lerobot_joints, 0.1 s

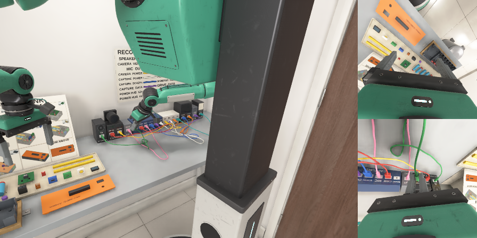R joints 23 32 -64 101 13 -62 48, 511 -105 101, 47 15 -87, -31 95 1, 10. L joints 18 68 -52 125 53 -78 77, 368 342 212, 0 0 -100, -41 91 0, 110. Torso joints 841. Base. Camera -291 397 548, 64 -66 -39, -70 -71 5
{"right_j1.pos": 22.5, "right_j2.pos": 31.6, "right_j3.pos": -63.8, "right_j4.pos": 100.9, "right_j5.pos": 12.8, "right_j6.pos": -61.9, "right_j7.pos": 47.6, "right_grip.pos": 9, "left_j1.pos": 18.4, "left_j2.pos": 68.3, "left_j3.pos": -52.5, "left_j4.pos": 125.2, "left_j5.pos": 53.4, "left_j6.pos": -77.8, "left_j7.pos": 76.6, "left_grip.pos": 100, "t1.pos": 841.4, "forward.pos": 0.0, "left.pos": 0.0, "turn_left.pos": 0.0}

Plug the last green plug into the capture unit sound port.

{"right_j1.pos": 22.0, "right_j2.pos": 31.2, "right_j3.pos": -61.2, "right_j4.pos": 99.7, "right_j5.pos": 10.0, "right_j6.pos": -64.8, "right_j7.pos": 54.7, "right_grip.pos": 0, "left_j1.pos": 18.5, "left_j2.pos": 68.3, "left_j3.pos": -52.4, "left_j4.pos": 125.3, "left_j5.pos": 53.5, "left_j6.pos": -77.9, "left_j7.pos": 76.6, "left_grip.pos": 100, "t1.pos": 840.5, "forward.pos": 0.1, "left.pos": 0.0, "turn_left.pos": 0.0}
